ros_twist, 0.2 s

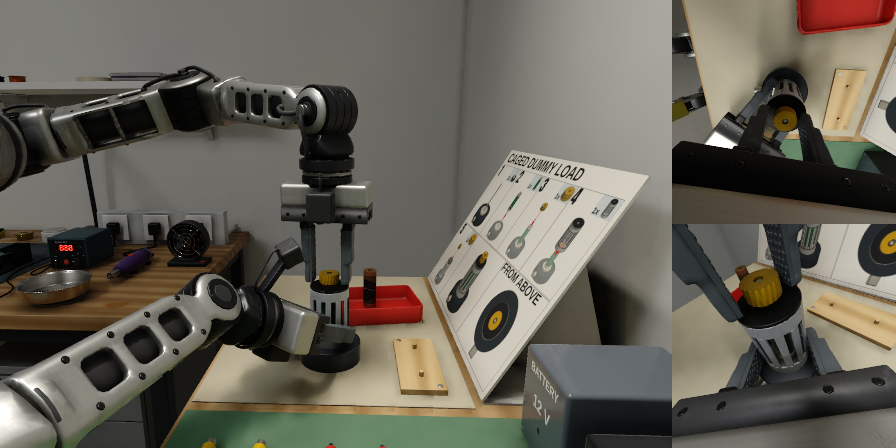R 536 -2 45, 67 61 -42, 67 -74 0, 51. L 536 0 122, 0 0 -100, 95 -33 0, 37. Camera 484 -568 319, 11 97 -22, 99 -11 -1

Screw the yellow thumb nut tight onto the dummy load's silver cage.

right_twist: {linear: {x: 0.000, y: 0.000, z: 0.000}, angular: {x: 0.00, y: 0.00, z: 0.00}}
right_gripper: {position: 0.041}
left_twist: {linear: {x: 0.000, y: 0.000, z: 0.000}, angular: {x: 0.01, y: -0.01, z: 2.22}}
left_gripper: {position: 0.037}
